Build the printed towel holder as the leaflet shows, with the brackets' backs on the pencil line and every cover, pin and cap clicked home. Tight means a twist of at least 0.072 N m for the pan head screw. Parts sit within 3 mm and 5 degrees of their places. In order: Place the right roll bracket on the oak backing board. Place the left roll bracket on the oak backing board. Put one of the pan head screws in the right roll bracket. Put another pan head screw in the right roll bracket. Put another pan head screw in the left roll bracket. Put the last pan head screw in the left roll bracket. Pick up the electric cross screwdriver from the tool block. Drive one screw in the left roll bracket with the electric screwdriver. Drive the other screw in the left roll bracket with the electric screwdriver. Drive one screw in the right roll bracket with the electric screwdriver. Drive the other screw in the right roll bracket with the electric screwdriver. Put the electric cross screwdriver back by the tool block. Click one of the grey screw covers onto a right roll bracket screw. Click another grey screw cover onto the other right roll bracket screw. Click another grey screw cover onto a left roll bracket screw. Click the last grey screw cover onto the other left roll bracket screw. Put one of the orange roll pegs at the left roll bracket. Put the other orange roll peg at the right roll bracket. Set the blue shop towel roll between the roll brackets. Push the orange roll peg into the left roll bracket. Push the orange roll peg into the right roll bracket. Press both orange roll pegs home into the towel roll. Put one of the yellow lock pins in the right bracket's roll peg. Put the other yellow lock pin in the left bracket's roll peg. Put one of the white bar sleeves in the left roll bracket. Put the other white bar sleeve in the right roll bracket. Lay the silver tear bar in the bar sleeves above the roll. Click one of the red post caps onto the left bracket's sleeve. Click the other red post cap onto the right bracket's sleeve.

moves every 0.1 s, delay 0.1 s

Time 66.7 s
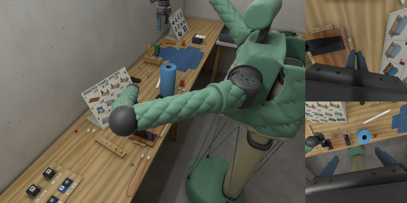C542 R518619566500600500544500590110e612585648 L464743488486599490443500582008e475635379

L525498514500519500500e495500516
L526498514500519500500e495500516
L527499514500519500500e495501517
L526499514500519500500e495500517
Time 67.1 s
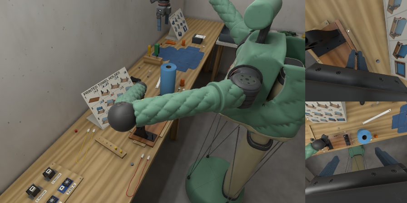C542 R518619566500600500544500590110e612585648 L475743494484598495468500595008e473634384

L526499514500519500500
L527500514500520500500
L526500514500520500500
L526501514500519500500
